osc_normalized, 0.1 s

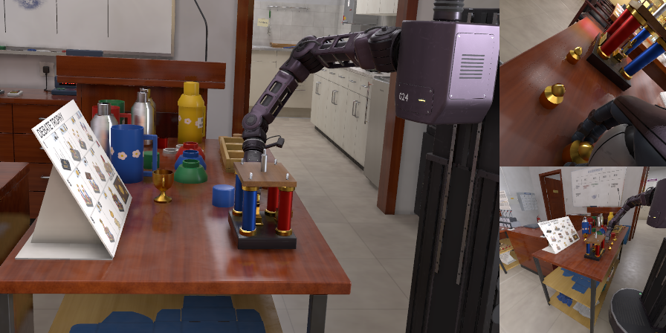R 307 -394 775, 0 0 -100, 46 89 0, 19, tips 13 21 104, 19 53 105, 5 54 105, -8 33 52, -17 34 47. Base. Camera 1051 1065 1245, -43 -87 -23, -90 43 5

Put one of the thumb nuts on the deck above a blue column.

[0.001, -0.001, 0.011, 0.001, 0.000, 0.007, 0.90, -0.002, 0.007, -0.004, 0.000, 0.000, 0.000, 0.000, 0.000, 0.000, 0.000, 0.000, 0.000, -0.002, -0.003, -0.010, 0.000, 0.000, 0.000]
